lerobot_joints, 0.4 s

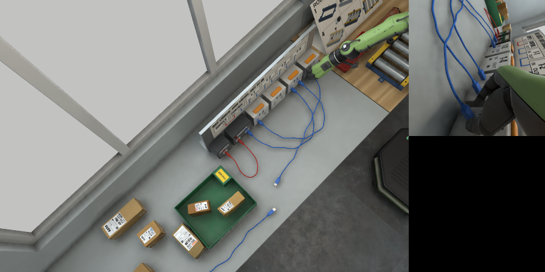R joints -34 65 60 1 40, 267 -725 55, 0 -55 -83, 100 -1 0, 14, tips 15 27 125, 16 68 126, 6 44 73, -10 40 66. Torso joints 809. Base. Camera 1058 -297 1621, -13 -34 -93, -72 68 -15
{"j1.pos": -34.3, "j2.pos": 64.7, "j3.pos": 59.8, "j4.pos": 0.8, "j5.pos": 40.1, "grip.pos": 15, "thumb_x.pos": 15.2, "thumb_y.pos": 26.6, "thumb_z.pos": 124.7, "index_x.pos": 15.7, "index_y.pos": 67.6, "index_z.pos": 125.6, "middle_x.pos": 5.9, "middle_y.pos": 44.2, "middle_z.pos": 73.0, "ring_x.pos": -10.1, "ring_y.pos": 40.2, "ring_z.pos": 65.9, "t1.pos": 808.5, "forward.pos": 0.0, "left.pos": 0.0, "turn_left.pos": 0.0}

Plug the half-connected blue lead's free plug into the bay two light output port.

{"j1.pos": -44.8, "j2.pos": 74.7, "j3.pos": 62.9, "j4.pos": 9.6, "j5.pos": 51.0, "grip.pos": 14, "thumb_x.pos": 15.3, "thumb_y.pos": 26.6, "thumb_z.pos": 124.8, "index_x.pos": 14.7, "index_y.pos": 67.6, "index_z.pos": 125.6, "middle_x.pos": 5.9, "middle_y.pos": 43.2, "middle_z.pos": 74.0, "ring_x.pos": -10.0, "ring_y.pos": 40.2, "ring_z.pos": 66.0, "t1.pos": 808.5, "forward.pos": 0.0, "left.pos": 0.0, "turn_left.pos": 0.0}
